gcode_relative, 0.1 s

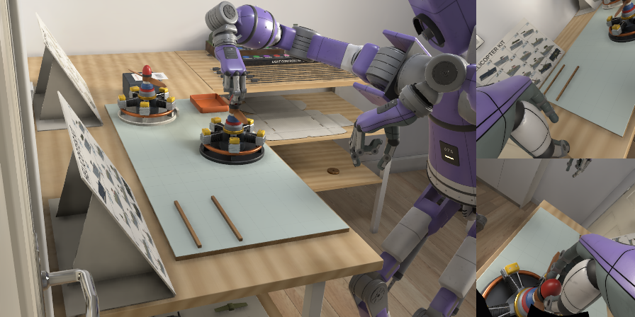R 386 -455 170, 0 0 -100, 35 94 0, 20, tips 14 29 124, 24 65 125, 6 64 125, -10 40 62. L 462 70 214, 0 0 -100, -65 76 0, 18, tips 15 -25 125, 15 -70 126, 6 -44 74, -10 -40 66. Base. Camera 1300 679 675, -58 -70 -43, -79 62 6

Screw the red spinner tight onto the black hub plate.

T1 G91 G1 X-0.2 Y-0.8 Z-0.3 A-0.1 B-0.1 C-11.4 S5.6
T1 M100 (ring) 0.0 0.0 -1.4
T2 G91 G1 X0.0 Y0.0 Z0.0 A0.0 B0.0 C0.0 S17.2
